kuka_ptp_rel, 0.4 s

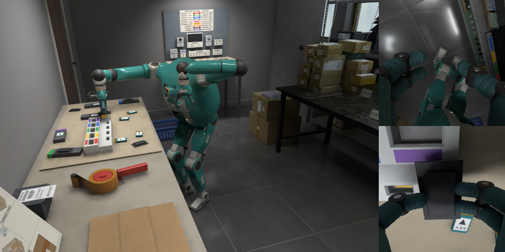R joints 102 52 -57 81 -94 102 -9, 588 -166 86, 2 0 -100, -52 -86 -1, 30, tips 0 -25 129, 12 22 130, -12 22 130. L joints 127 104 -86 132 -68 89 -4, 361 301 137, 0 -1 -100, 51 -86 0, 38, tips 0 28 145, 12 -27 146, -12 -27 146. Torso joints 399. Base. Camera 1426 1285 637, -69 -62 -38, -66 75 -3

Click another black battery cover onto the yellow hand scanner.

R: PTP_REL {A1 -6.45, A2 10.97, A3 1.78, A4 1.83, A5 0.61, A6 -2.72, A7 -5.20}
R: GRIP(15.2)
L: GRIP(38.1)
